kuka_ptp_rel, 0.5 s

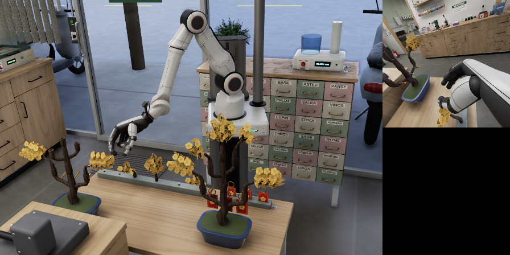R joints 66 23 136 7 -40 76, 358 -518 184, 71 -22 -66, -34 -94 -5, 36, tips 21 38 176, 34 95 178, 9 96 178, -14 57 93, -31 55 85. Torso joints 574. Base. Camera 1922 -73 1033, -90 -6 -43, -4 100 -6

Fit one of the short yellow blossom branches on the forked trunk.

PTP_REL {A1 12.73, A2 8.08, A3 0.75, A4 -27.56, A5 -9.18, A6 10.09}
